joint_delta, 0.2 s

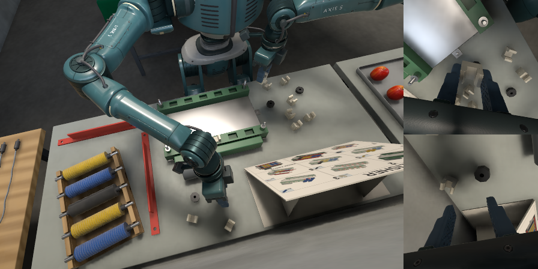R joints 91 36 -101 83 -95 59 -29, 598 -151 932, 32 19 -93, -93 22 -28, 46. L joints 105 32 -100 139 97 -80 -36, 257 88 983, 1 0 -100, -62 79 0, 29. Torso joints 402. Base. Camera 690 -199 1491, -46 5 -89, 23 97 -7

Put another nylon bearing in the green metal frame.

R456458527371540476592500 L472381509491473512425489 B500500500
